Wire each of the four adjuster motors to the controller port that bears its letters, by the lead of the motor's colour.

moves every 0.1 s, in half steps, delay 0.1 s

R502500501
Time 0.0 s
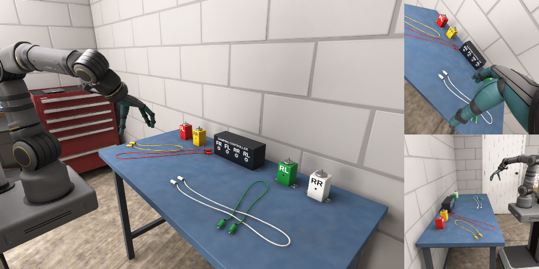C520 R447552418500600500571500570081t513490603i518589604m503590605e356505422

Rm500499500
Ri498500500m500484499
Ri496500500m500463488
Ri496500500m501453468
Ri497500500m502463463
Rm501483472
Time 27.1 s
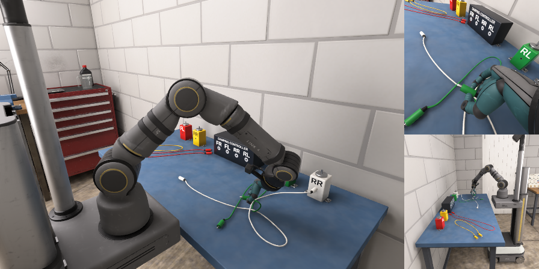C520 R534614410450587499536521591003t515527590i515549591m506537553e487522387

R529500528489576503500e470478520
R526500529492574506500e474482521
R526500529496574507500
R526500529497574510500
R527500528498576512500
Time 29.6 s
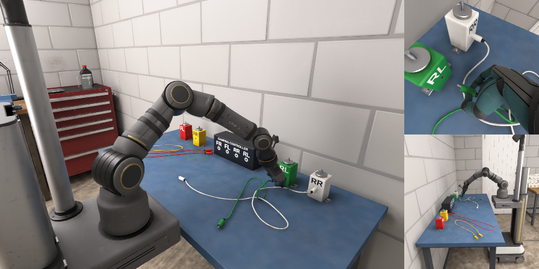C520 R566618445503579562555550433003t515527590i515549591m506537553e479534423

hold
hold
hold
R506500506500502500500
R512502514500506500500
R519502521
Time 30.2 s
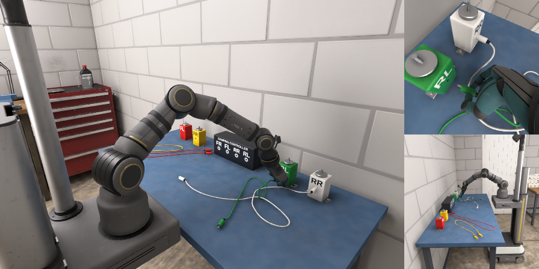C520 R568619446504579562555550433003t515527590i515549591m506537553e480535424

R522502522500506500500
R521502519
R517500514
R511500510
R508498507
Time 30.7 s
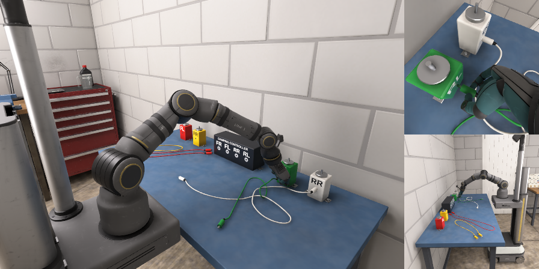C520 R572619450505579561553550431003t515527589i515549591m506537553e482539425

hold
hold
hold
hold
R503500503
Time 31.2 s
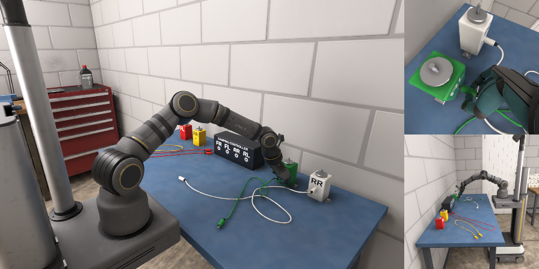C520 R572619450506579562553550431003t514528589i515549591m506537553e482540425

R504500506500502500500t502512495i503487492
R506502508499506502500t503519490i504481486
R509502511497508503500t504521488i505479484
R509500511496510505500t505522487
R510500514496510505500
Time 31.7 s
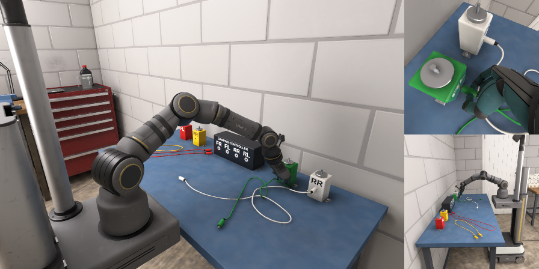C520 R573620451507579560550550429002t513528589i516548590m506537553e483542426

R512500516496510505500m500501499
R513498517497508503500
R513500517496508505500
R512500514497508503500
R512500514
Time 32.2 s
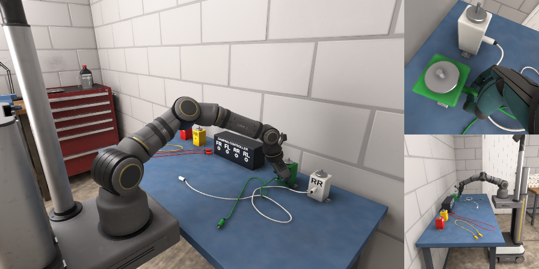C520 R574619452508581558543550425002t511529589i516548590m506538553e484545427

hold
hold
hold
hold
R506502508503492497500t506518490i504482488
R503502505506486496500t506516492i503483490
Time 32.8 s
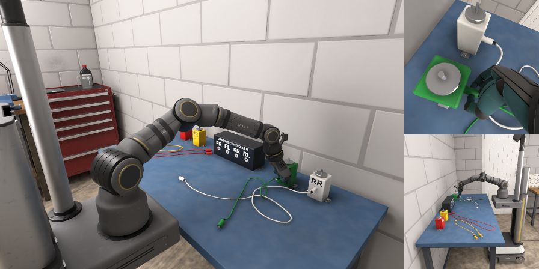C520 R574619452509581557542549424001t510529589i516548590m506538553e484546427

R498502499507482492500t506514493i503485491
R495502496507480492500t506513494i503486492e491476495
Rt505513494
Rt503512494i502487493
Ri502488493
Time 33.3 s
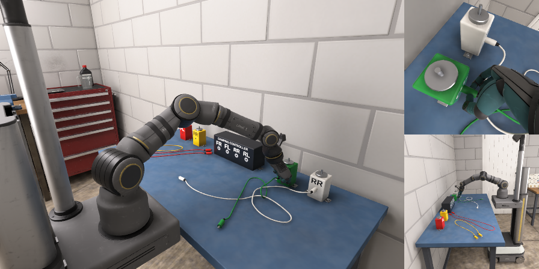C520 R574619451506579561551550430003t513528589i515548591m506538553e483542427

Ri502488494
R499500502500498500500t502512495
R499500502
hold
Rt501509496i500491495
Rt500503499i500497499
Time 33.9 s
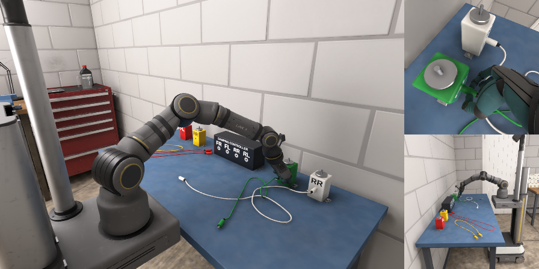C520 R573619451506579561552550431003t514528590i517548591m506538553e483542427

R501500503t500499500i501500500
Rt500499500i501501500
R500498500t500498500i500501500
R499492496t500498500i500502500
R497486489t500494501i500506500m500499501
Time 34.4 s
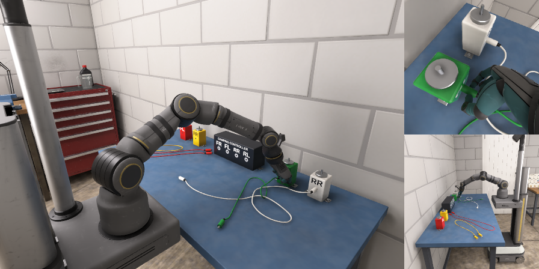C520 R573619451505579562552550431007t513525590i516551592m506538553e483542426

R488474473t500496500i499507499m500499504
R474466458500498500500t501498500m500500505
R458464447501490498500i499502500m500500505
R447470443499478496500m500500505
R448480447500462494500i499499501m500499504
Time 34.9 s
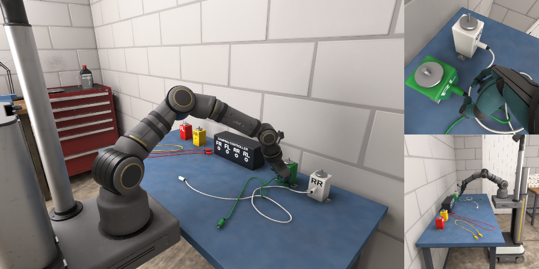C520 R568614444504578562556550433013t514522590i515557591m506537559e478532423

R453488456499446491500m500499504
R462494462499436489500
R466496468499430489500
R467498471500426487500
R469498473500424487500
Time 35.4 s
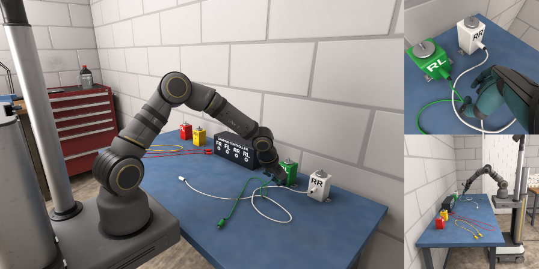C520 R560612437485579559580545460012t514522590i514556592m506536563e478522410

R469498473500424487500
R469498473500424487500
R469498473500424487500
R469498473500424487500
R469498473500424487500
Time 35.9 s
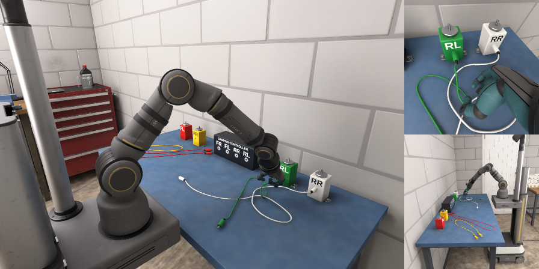C520 R553612431465581546593538504012t514522590i514556592m506536563e481520399

R466500474500426487500
R466498474500426487500
R466498474500424487500
R466498474500424487500
R466500474502424488500
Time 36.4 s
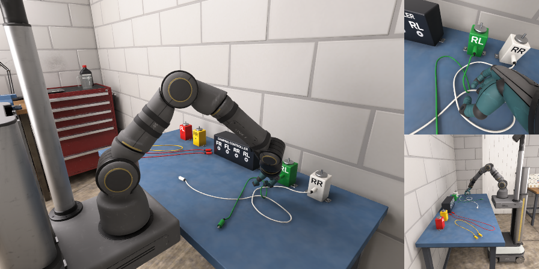C520 R546612426454585525582530548012t514522590i514556592m506536563e484520394

R464500474503426490500
R464500474504426493500e515512492
R466500474508426496500
R466500474509426499500
R466500474510426501500
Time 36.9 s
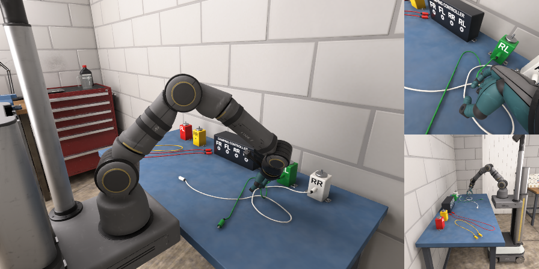C520 R539612420451587504551524583012t514522590i514556592m506536563e487522391

R464500474512426502500
R464500474514426502500
R464500474514424502500
R464500474513426504500
R462500473511426504500
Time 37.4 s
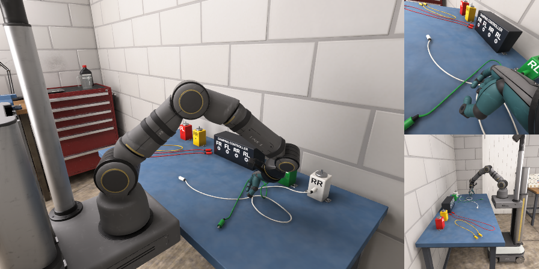C520 R532613414453587487504517599012t514522590i514556592m506536563e491526390

R462500473511426504500
R462498473511426504500
R462500473511426504500
R462498473511426504500
R462498473512426502500
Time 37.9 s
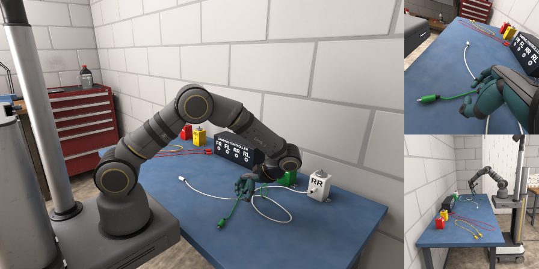C520 R525613409461588473457509590012t514522590i514556592m506536563e492528391

R462498473512424502500
R462500473511426504500
R464504474511428504500
R469518478510438503500
R474532481508450502500
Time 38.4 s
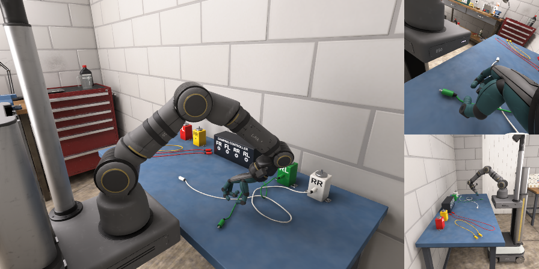C520 R519613404475590464420502560012t514522590i514556592m506536563e491527392

R483540488506466502500
R490540493
R497530497
R498516499
hold
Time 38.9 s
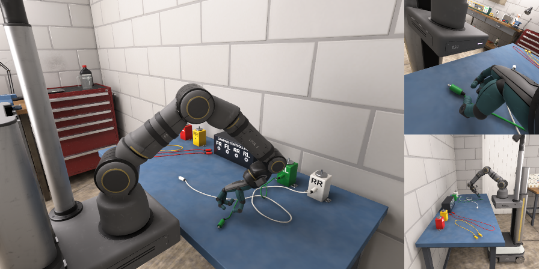C520 R517620402480591463412500548012t514522590i514556592m506536563e493529393

hold
hold
R492506493
R482512486500502500500
R469522478
R464530476500504500500
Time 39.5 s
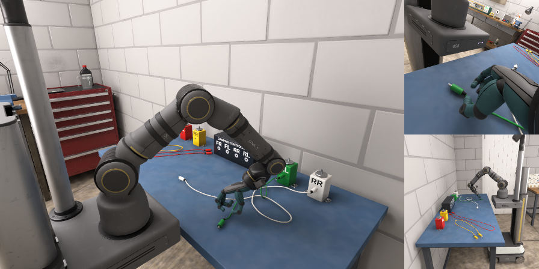C520 R515621401480591463412500548012t514522590i514556592m506536563e492528393

R471534480
R482536486
R492530493e508510507
R497522495
R499512497
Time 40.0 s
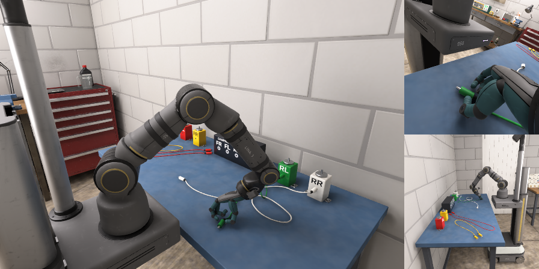C520 R510627398479591463413500549012t514522590i514556592m506536563e493529392

hold
hold
hold
R500500500
Rt500503501i500496500
Rt501504501i501495500
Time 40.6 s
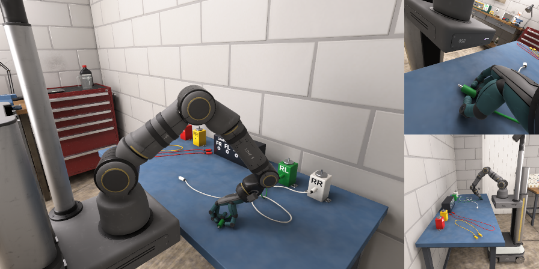C520 R510628397479591463413500549011t514522590i514556592m506536563e493529393

R501500503i501495500
Rt501503500i501494500
R503500503t500502500i501495500
R503500503t500502500
Rt499500498i500498498m500500499
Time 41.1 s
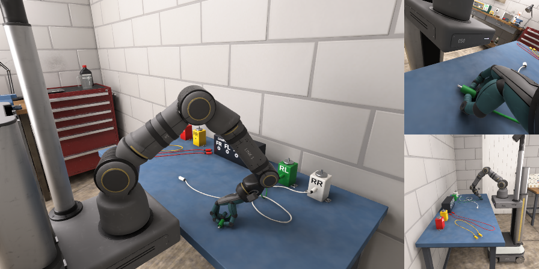C520 R511628398479591463413500549004t515526591i516549593m506536563e493530393

R501500503t500503497i501496496m500500498
Rt500506496i501493495m500500497
Ri501494497
Rt501507498i501494498m500500497
Ri501493498
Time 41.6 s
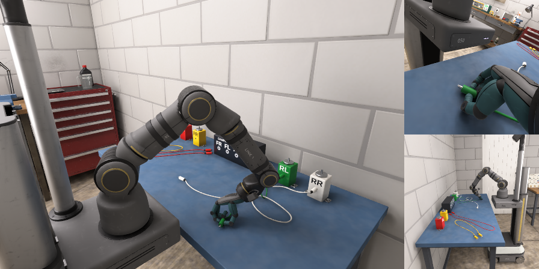C520 R511629398479591463413500549003t515527589i516548591m506536559e493530393

Rt501507498i501493497m500500497
R500496500i501492496
R500488500
R500472500t501508497m500500497
R501450503498502499500
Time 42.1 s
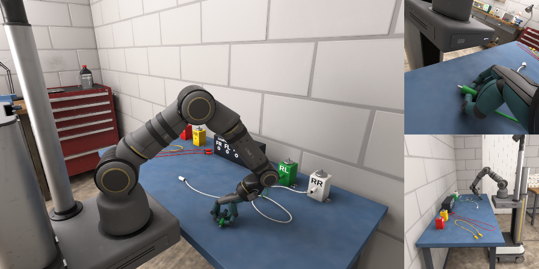C520 R511627398479591463413500549003t515527590i516548592m506536556e493529393

R503432505498506499500
R504428514496516499500
R505436523496530501500m500501499
R508456534492546499500
R512476542490560499500
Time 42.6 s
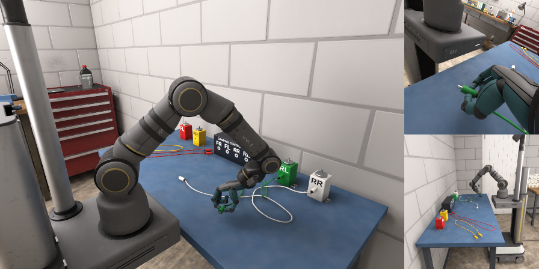C520 R511615401475590464420502560003t515527590i516548592m506537553e488523392

R514490549488568498500
R513496550488572498500
R513498550488572498500
R513500550488572498500
R513500550489572496500
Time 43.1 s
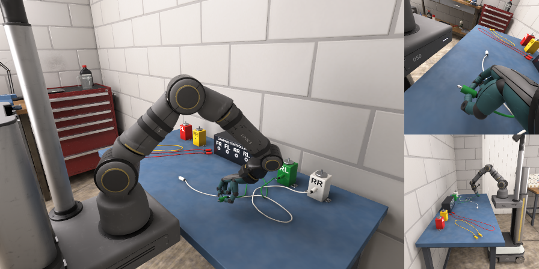C520 R513614411461588471455509589003t515527590i516548592m506537553e487522391

R513500552489574496500
R513500552489574496500
R513500552490574497500
R513500550490572497500
R511498550488572498500
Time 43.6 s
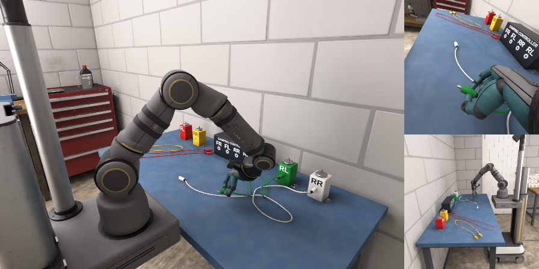C520 R515614421453587486501517599003t515527590i516548592m506537553e483518391

R511498550488572498500
R511498550488574498500
R511500550489574496500
R509500549490574499500
R509500549491572501500
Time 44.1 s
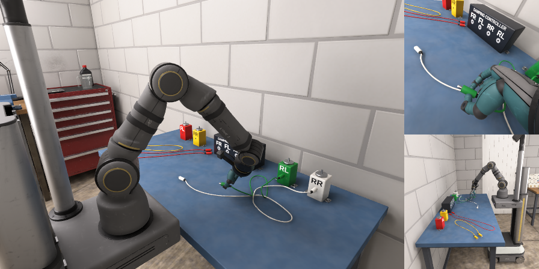C520 R517614431451587502547524585003t515527590i516548592m506537553e476514393

R509500549492572504500
R511500550496572507500
R511500550498574508500
R509500549499574510500
R509500549501574511500
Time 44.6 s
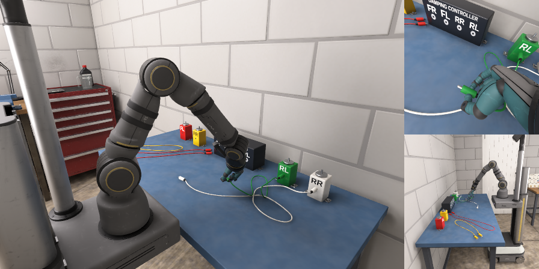C520 R519614442453585523580530553003t515527590i516548592m506537553e471512395

R509500549500572513500
R509500549500572513500
R509500551500572513500
R509500551501574511500
R507500551501574511500
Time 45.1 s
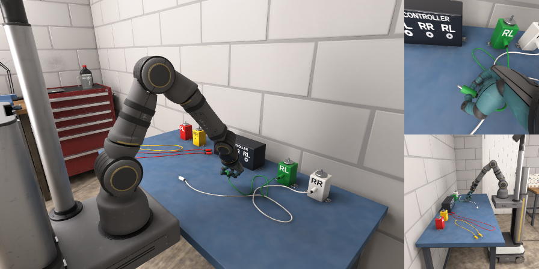C520 R521615452462582543592537511003t515527590i516548592m506537553e467511400

R507500551501574511500
R506500552501574511500
R508500553501574511500
R508498553501574511500
R508498555501574511500
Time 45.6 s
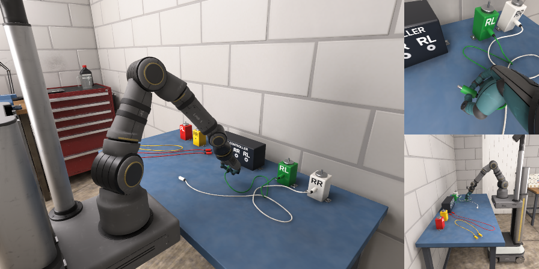C520 R523615462480579557583544467003t515527590i516548592m506537553e458514414

R509496556501572511500t502508497
R513498557501568509500
R525504559499556508500
R539512561500542506500
R553518563501526504500
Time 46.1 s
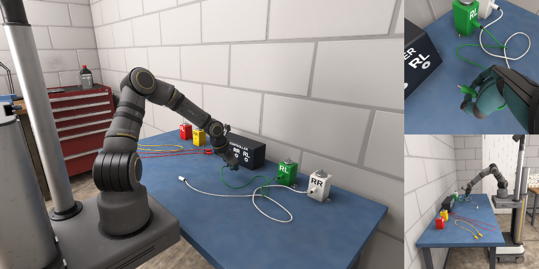C520 R527615473500579561560549437003t515527590i516548592m506537553e449524430

R561522559
R556520549500506500500
R543516535
R527510521
hold
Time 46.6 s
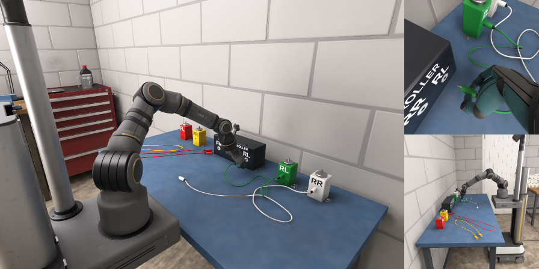C520 R536619482503579561556549433003t515527590i516548592m506537553e456535437

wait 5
R503498499
hold
hold
hold
R509500505499502502500
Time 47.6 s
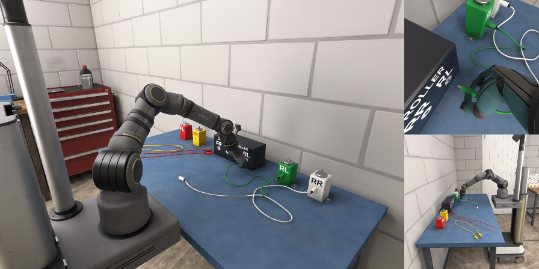C520 R537619483503579561556549433003t515527590i516548592m506537553e456535437

R515500511499504504500
R522500516496506505500
R526500519
R522500516
R517500512
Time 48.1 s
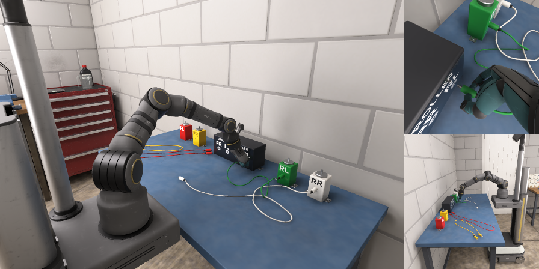C520 R541619485503580560553549431003t515527590i516548592m506537553e460540439

R511500510
R509500505
hold
hold
hold
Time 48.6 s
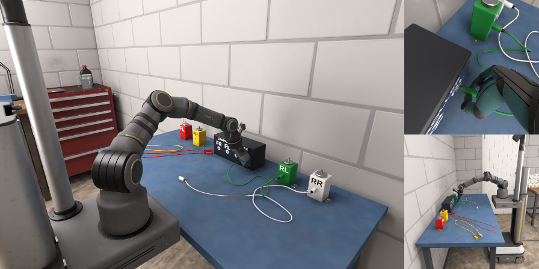C520 R542619486503580560553549431003t515527590i516548592m506537553e461541439

R506498506499504502500t503510496i502490494
R508498509496510505500t503517491i503484489m500500501
R511498512496512505500t504523486i505479483
R511500512496512505500m500501500
R513500513496512505500i505479484m500500499
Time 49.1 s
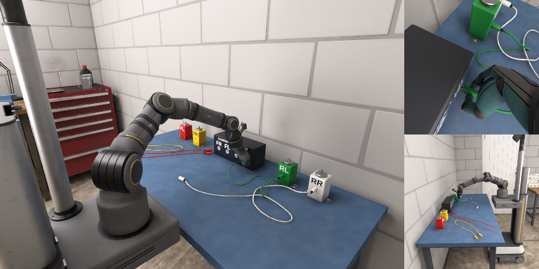C520 R543619487504581558548549428002t513528589i516547591m506538554e462544440

R515500513496512505500
R516498516496512505500t506522487
R515498513496510505500
R513498513
Rt506522486
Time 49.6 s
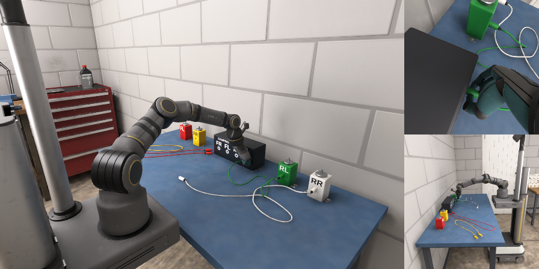C520 R544619488506583556541549423001t511529589i516548591m506537553e465548440

R511500512
hold
hold
hold
R506500506503494497500t507518490i504481487
R502500501504486495500t507516492i504482489
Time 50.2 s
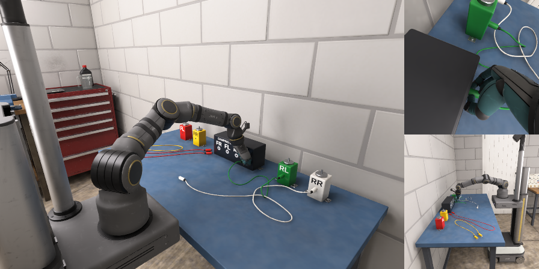C520 R544619489506583556541549423001t510529589i515548591m506537553e465548440

R499500497507482492500t506514493i503484490e479480500
R496500494507480492500t506514493i503485491
R497502497504484493500t505513494i503486492
R497500497t504513494
Rt503513494
